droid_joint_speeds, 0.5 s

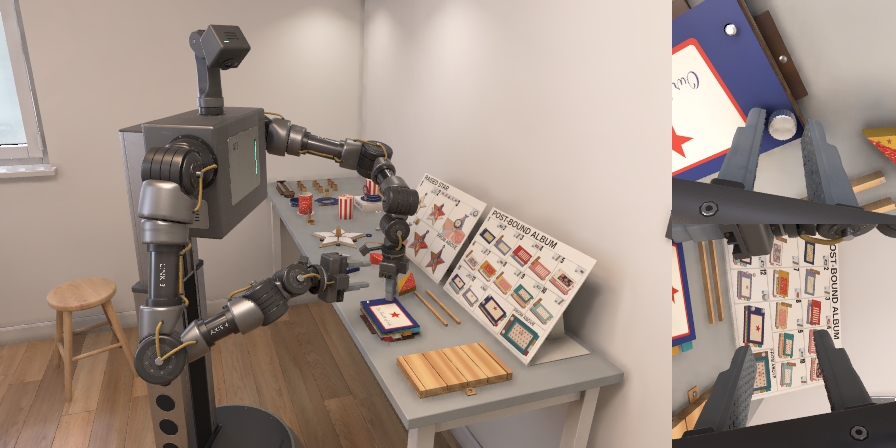R joints -2 25 -21 131 -24 -28 117, 462 -88 196, 72 68 -16, 5 18 98, 43. L joints 78 13 -101 83 -75 -10 148, 521 109 46, 0 0 -100, 21 98 0, 28. Torso joints 792. Base. Camera 586 -1193 731, -16 93 -34, 98 18 1

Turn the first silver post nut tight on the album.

[0.00, 0.00, 0.00, 0.00, 0.00, 0.00, -0.01, 0.61, -0.01, 0.00, 0.00, 0.00, 0.00, -0.01, 0.18, 0.85, 0.002, 0.000, 0.000, 0.000]
